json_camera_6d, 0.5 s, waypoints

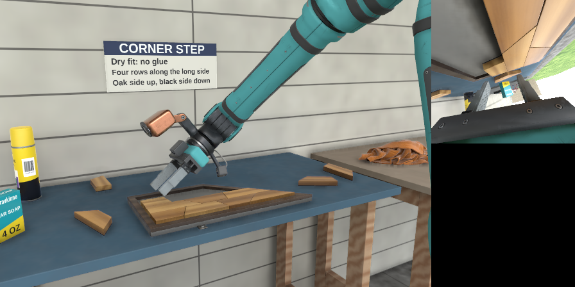R -130 102 819, -67 70 -27, 44 7 -90, 58. Camera 325, -1 -98 -20
{"arm": {"position": [-0.130, 0.102, 0.819], "rotation": [0.603, 0.715, 0.354, 0.437, 0.074, -0.896], "gripper": 0.058}}

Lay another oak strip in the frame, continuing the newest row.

{"arm": {"position": [0.035, 0.072, 0.887], "rotation": [0.627, 0.733, 0.263, 0.253, 0.128, -0.959], "gripper": 0.058}}
